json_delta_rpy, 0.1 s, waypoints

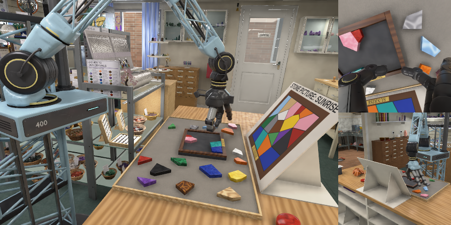R 587 429 57, 0 4 -100, 5 100 4, 32, tips 0 -29 158, 30 123 159, 0 27 160, -30 124 157. Camera 797 -408 383, -44 85 -30, 88 47 4

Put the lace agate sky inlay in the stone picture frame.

{"arm": {"position": {"x": -15.7, "y": 43.6, "z": -0.5}, "rotation": {"roll": -0.1, "pitch": 0.0, "yaw": 25.6}, "thumb": {"thumb_x": 0.0, "thumb_y": -0.8, "thumb_z": -0.2}, "index": {"index_x": 0.0, "index_y": 2.3, "index_z": -2.2}, "middle": {"middle_x": 0.0, "middle_y": 0.0, "middle_z": 0.4}, "ring": {"ring_x": 0.0, "ring_y": -0.5, "ring_z": 0.3}}}
